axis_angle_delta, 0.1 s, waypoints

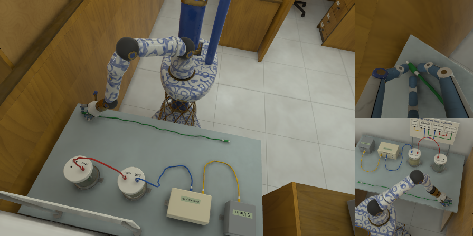R 376 -508 17, 0 -73 -68, 0 68 -73, 23, tips 0 -21 146, 18 7 146, -17 7 146. Base. Camera 951 82 1102, -52 -4 -85, -19 98 7

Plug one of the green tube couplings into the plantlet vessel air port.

position: 0.0 -0.2 -0.3; rotation: 0.32 -0.29 0.90 1.0; gripper: 1.6; thumb: 0.0 0.1 0.0; index: -1.1 -0.3 0.1; middle: 1.0 -0.3 0.1
base: 0.0 0.0 0.0
